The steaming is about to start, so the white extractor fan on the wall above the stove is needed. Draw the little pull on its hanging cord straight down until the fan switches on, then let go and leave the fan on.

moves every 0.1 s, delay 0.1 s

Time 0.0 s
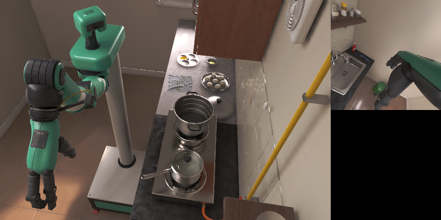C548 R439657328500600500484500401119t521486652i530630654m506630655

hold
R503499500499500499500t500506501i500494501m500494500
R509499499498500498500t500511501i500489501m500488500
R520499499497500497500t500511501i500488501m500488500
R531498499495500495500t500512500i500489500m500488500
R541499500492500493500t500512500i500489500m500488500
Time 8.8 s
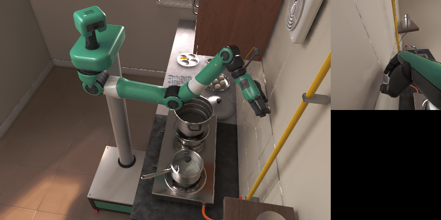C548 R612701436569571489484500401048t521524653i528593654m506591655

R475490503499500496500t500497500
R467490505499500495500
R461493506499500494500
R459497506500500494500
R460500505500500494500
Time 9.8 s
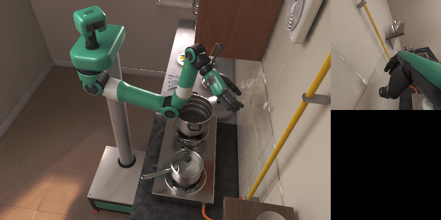C548 R584697440580558487485500401058t521519653i530598654m506597654

hold
hold
hold
hold
hold
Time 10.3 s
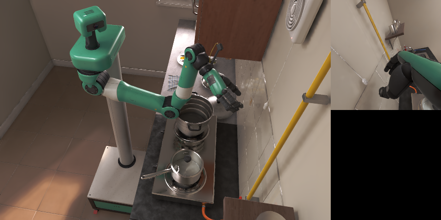C548 R583697440580559487484500401058t521519653i530598654m506597654

hold
hold
hold
hold
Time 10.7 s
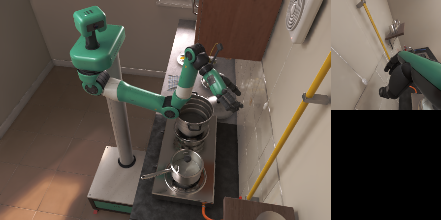C548 R583697440580559487485500401058t521519653i530598654m506597654

hold
hold
hold
hold
hold
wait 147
done
